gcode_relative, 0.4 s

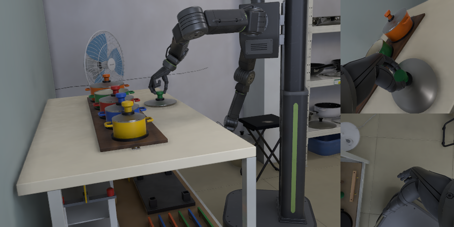R 276 -277 441, 27 72 -63, 10 -68 -73, 81, tips 13 -10 103, 18 89 104, 3 90 105, -11 90 102, -24 88 86. L 481 197 907, -1 1 -100, -99 -14 1, 29, tips 13 -19 104, 20 -60 105, 5 -60 105, -8 -34 52, -17 -33 47. Base. Camera 54 1670 1177, 25 -94 -24, -97 -24 -6

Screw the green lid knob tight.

T2 G91 G1 X-0.5 Y-0.9 Z-3.1 A0.0 B0.1 C-38.0 S13.5
T2 M100 (thumb) 0.4 -9.0 -3.0
T2 M100 (index) -0.1 2.4 -0.3
T2 M100 (middle) 0.0 3.4 -1.1
T2 M100 (ring) 0.1 0.0 -2.2
T2 M100 (little) -0.6 0.5 -2.6
